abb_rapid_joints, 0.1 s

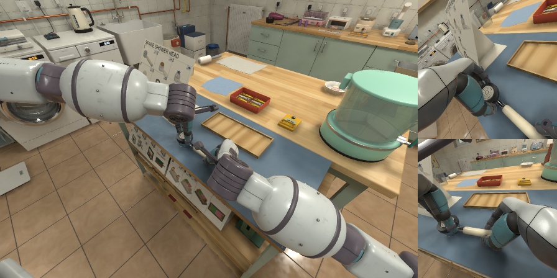R joints 79 21 -74 123 7 -85 116, 611 193 21, 19 61 -77, 95 -30 0, 7, tips 22 37 153, 24 74 154, 9 55 79. L joints 126 64 -108 126 48 -91 112, 650 325 45, 0 0 -100, -70 -71 0, 61, tips 22 -17 153, 33 -98 155, 9 -99 154. Torso joints 360. Base. Head 24 44. Camera 233 32 513, 65 29 -70, 40 -91 0
T_ROB_R: MoveAbsJ [78.9,20.5,-73.9,123.1,6.9,-85.1,115.6], vmax, fine, tool0;
T_ROB_R: g_MoveTo 7.1;
T_ROB_R: Set_thumb [21.9,37.1,152.9];
T_ROB_R: Set_index [23.9,73.8,154.5];
T_ROB_R: Set_middle [8.7,55.3,79.3];
T_ROB_L: MoveAbsJ [125.9,63.7,-107.6,126.4,48.0,-91.0,112.0], vmax, fine, tool0;
T_ROB_L: g_MoveTo 61.3;
T_ROB_L: Set_thumb [21.9,-16.9,153.2];
T_ROB_L: Set_index [33.3,-98.4,154.7];
T_ROB_L: Set_middle [8.7,-98.8,154.2];
Set_torso [360.0];
Set_base [0.0,0.0,0.0];
Set_head [23.9,44.4];

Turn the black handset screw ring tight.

T_ROB_R: MoveAbsJ [78.9,20.6,-73.9,123.1,6.9,-85.0,115.5], vmax, fine, tool0;
T_ROB_R: g_MoveTo 0.0;
T_ROB_R: Set_thumb [22.6,51.1,149.1];
T_ROB_R: Set_index [25.9,61.7,150.7];
T_ROB_R: Set_middle [8.7,55.3,79.1];
T_ROB_L: MoveAbsJ [126.9,70.7,-108.9,128.0,44.2,-73.2,88.6], vmax, fine, tool0;
T_ROB_L: g_MoveTo 44.7;
T_ROB_L: Set_thumb [21.9,-29.2,152.2];
T_ROB_L: Set_index [32.8,-94.2,153.9];
T_ROB_L: Set_middle [8.7,-94.8,153.2];
Set_base [0.0,-0.1,0.0];
Set_head [23.8,44.4];
